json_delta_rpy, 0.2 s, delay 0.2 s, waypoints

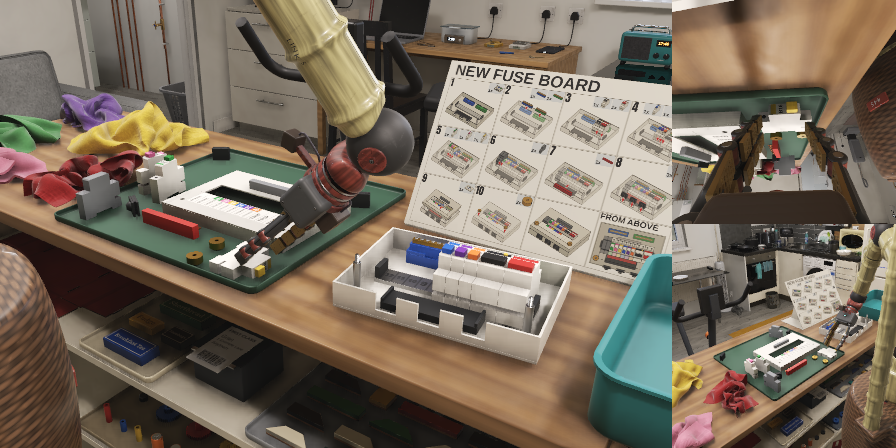R 486 -74 51, -20 69 -70, -96 -28 1, 58. Base. Camera 24 -811 480, 58 70 -42, 77 -63 0

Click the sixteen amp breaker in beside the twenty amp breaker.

{"arm": {"position": {"x": -0.2, "y": -0.3, "z": -15.9}, "rotation": {"roll": -0.1, "pitch": -0.1, "yaw": -0.3}, "grip": 0.25}, "base": {"forward": -0.1, "left": 0.6, "turn_left": 0.0}}
